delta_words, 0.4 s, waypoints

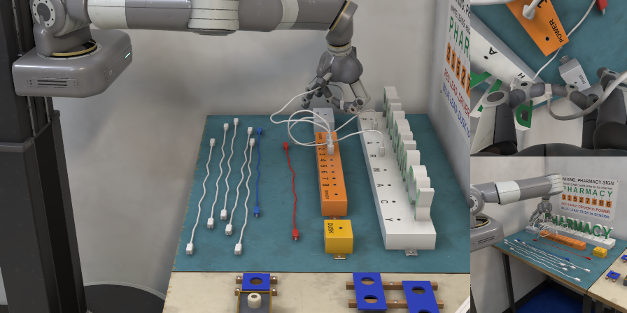R 259 763 1846, 10 97 24, -76 -8 64, 7, tips 0 -17 158, 30 98 175, 0 13 160, -30 97 175. Base. Camera 1660, -1 44 90, 100 3 0

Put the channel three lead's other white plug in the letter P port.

R right 28 up 4 away 26 tipnear 4 cw 23 tipleft 5 close 7t500517490i500497502m500474483r500498501 B500500500
